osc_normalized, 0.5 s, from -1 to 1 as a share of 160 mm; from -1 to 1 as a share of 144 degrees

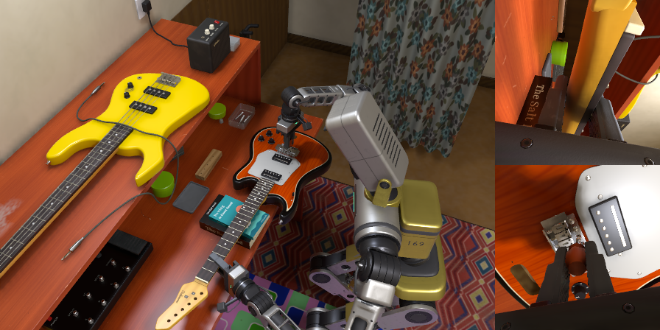R 333 -373 109, 1 5 -100, 48 88 5, 17. L 518 145 85, 78 -63 -1, -3 -5 100, 22. Base. Camera 263 916 1368, 12 -67 -73, -99 -15 -3

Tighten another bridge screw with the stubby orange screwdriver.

[0.004, 0.003, 0.000, -0.009, -0.023, 0.446, 0.82, 0.000, 0.000, 0.000, 0.000, 0.000, 0.000, 1.00, 0.000, 0.000, 0.000]
